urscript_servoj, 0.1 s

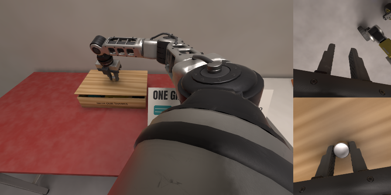R joints 71 61 -74 75 65 -86 88, 505 -483 134, 8 -26 -96, -96 -27 0, 27. L joints 85 64 -97 130 81 -83 12, 330 229 138, 0 0 -100, -81 -59 0, 28. Torso joints 469. Base. Head -62 44. Camera 79 -73 526, 34 -63 -69, -88 -47 0
servoj([1.2311, 1.0618, -1.2839, 1.3036, 1.1403, -1.5005, 1.5396]) # right
rq_move(192) # right
servoj([1.4876, 1.1201, -1.7007, 2.2603, 1.4142, -1.4407, 0.2111]) # left
rq_move(190) # left
set_torso([0.469])
set_base([0.000, 0.000, 0.0000])
set_head([-1.0796, 0.7674])

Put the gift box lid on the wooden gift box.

servoj([1.2372, 1.0390, -1.2845, 1.2643, 1.1491, -1.5180, 1.5164]) # right
rq_move(255) # right
servoj([1.4870, 1.1211, -1.7010, 2.2599, 1.4137, -1.4397, 0.2098]) # left
set_base([0.000, 0.000, 0.0001])
